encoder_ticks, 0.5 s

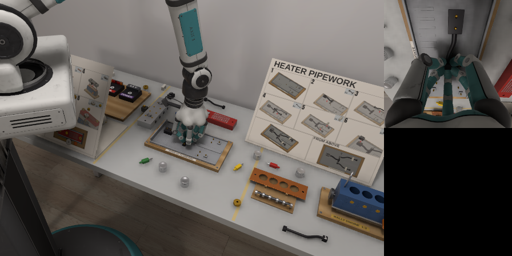R joints -10 53 112 5 17 12, 491 84 31, -3 2 -100, 99 -11 -3, 7, tips 0 -19 145, 18 -6 145, 6 8 146, -3 4 144, -10 -3 146. Torso joints 816. Base. Camera 208 -659 733, 28 72 -64, 95 -32 6
1933,2656,3318,2100,2239,2187,7,0,-19,145,18,-6,145,6,8,146,-3,4,144,-10,-3,146,816,0,0,2048

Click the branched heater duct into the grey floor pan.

1931,2651,3323,2088,2242,2202,2,0,-11,142,6,-2,139,-1,-1,139,3,-5,137,2,1,139,814,0,0,2048
